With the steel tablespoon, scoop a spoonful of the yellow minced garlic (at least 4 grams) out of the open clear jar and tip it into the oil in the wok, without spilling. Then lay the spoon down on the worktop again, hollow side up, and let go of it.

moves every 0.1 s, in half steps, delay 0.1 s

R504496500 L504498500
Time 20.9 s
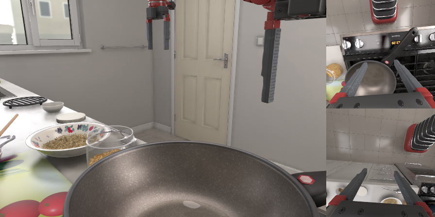C515 R494507488500600500568500427080e542445476 L545522326500600500568500427080e587454352

R502498497500504500500
R500500488498508499500
R495504474497518498500
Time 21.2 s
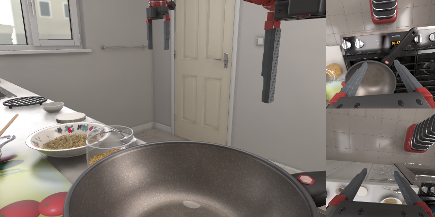C515 R494507488500600500568500427080e541445476 L545522326500600500568500427080e587454352

R489510459493528496500
R485518447491538495500
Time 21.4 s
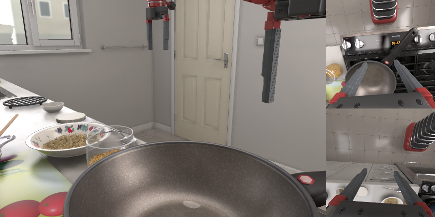C515 R494507487501600499565499424080e541445475 L545522327500600500568500427080e587454352

R483524437490544494500
R480530431491546492500e466510466
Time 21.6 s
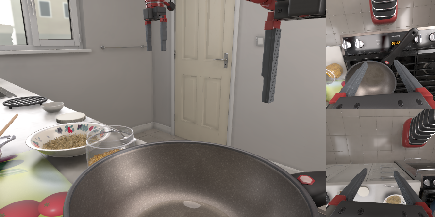C515 R492509483502600497558496418080e539445473 L545522327500600500568500427080e587454352

R478532427490546494496e464518467
R474536425490546494500e463516464
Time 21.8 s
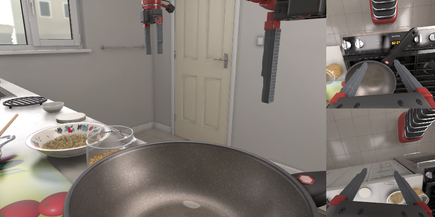C515 R490511477503600493546493412080e536445471 L545522326500600500568500427080e587454352

R475540423490546494488
R475544420490546494500e467528465
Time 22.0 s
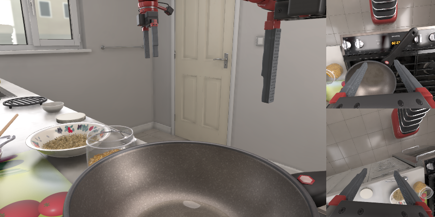C515 R488514471504599490534489407080e534447468 L545522326500600500568500427080e587454352

R475546420490546494491e471538467
R474548422490546494500e470550469
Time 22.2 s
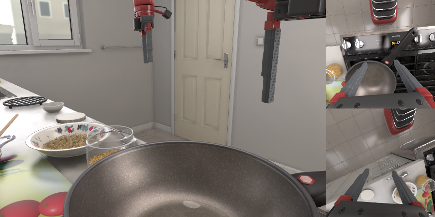C515 R486518465505599487521486403068e531448465 L545522327500600500568500427080e587454352

R474550422490546494492
R474552422490546494500
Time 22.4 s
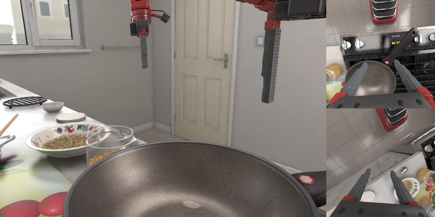C515 R483522458505598483508483402059e529452463 L545522326500600500568500427080e587455352

R474552422491546495492e475538463
R475552423490546494500e476538465
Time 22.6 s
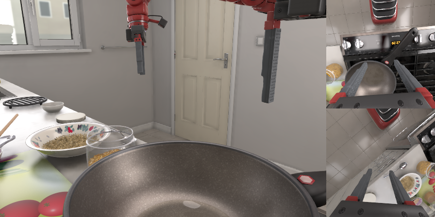C515 R481526453505598480498480402051e527455460 L545522326500600500568500427080e587454352

R476552426490546494491e480548470
R476552430490546494500e482546471
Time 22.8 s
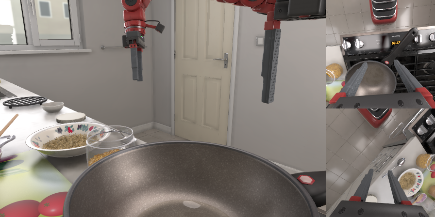C515 R478531445504597476482478404043e525458457 L545522327500600500568500427080e587455353

R480554435490546494492e486552473 Le497498498
R480554440490546494500e490550478
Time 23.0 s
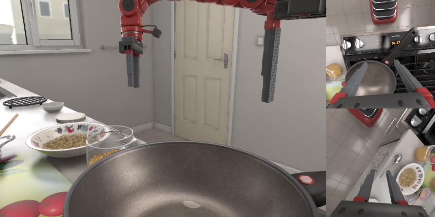C515 R476536440502596473469475408034e523461455 L545522326500600500568500427080e587454352

R479548441490546494492e488536477
R483546446490546494500e493540480 Le497496498
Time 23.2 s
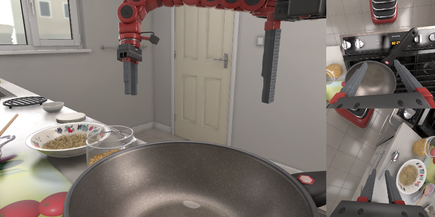C515 R474541435501595470457473414026e522465453 L545522327500600500568500427080e587454353

R484542452491546495500e498548483 Le498494499
R486542460491546495500e503552490
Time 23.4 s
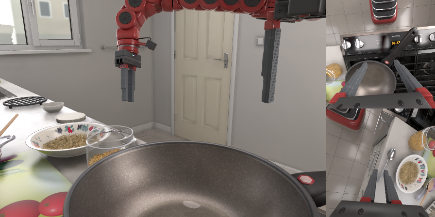C515 R472545430499595467445472421018e522467451 L545522326500600500568500427080e587454353

R490538466490544494500
R492530474491538495500
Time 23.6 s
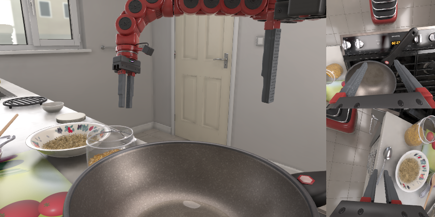C515 R470549426496594466435471430018e522472450 L545522327500600500568500427080e587454353

R495522481494526499497
R499512486497514501497
